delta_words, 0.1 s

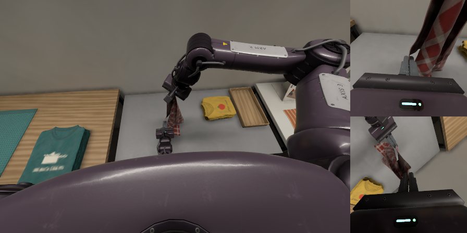R -21 459 359, -29 92 28, -83 -39 39, 3. L -71 733 338, -8 37 93, 100 3 7, 2. Base. Head -6 62. Camera 1614, 0 88 47, 100 0 0

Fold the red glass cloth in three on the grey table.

R right 6 up 6 away 6 tipnear 1 cw 1 tipleft 2 open 2 L left 10 up 12 away 5 tipnear 1 cw 3 tipleft 3 close 2 B500500500
